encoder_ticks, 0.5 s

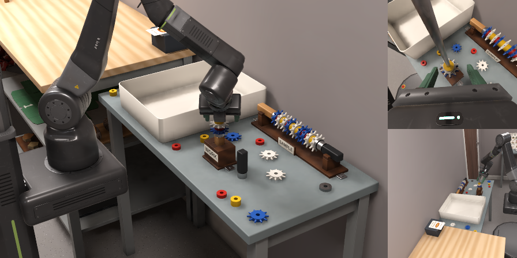R joints 38 34 94 47 63 62, 452 -177 157, 39 53 -75, 80 -60 0, 72. Torso joints 422. Base. Camera -380 -1478 979, 43 76 -49, 86 -51 -4
2481,2436,3122,2588,2763,2749,72,422,0,0,2048

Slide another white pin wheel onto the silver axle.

2522,2567,2935,2563,2816,2781,72,422,0,0,2048
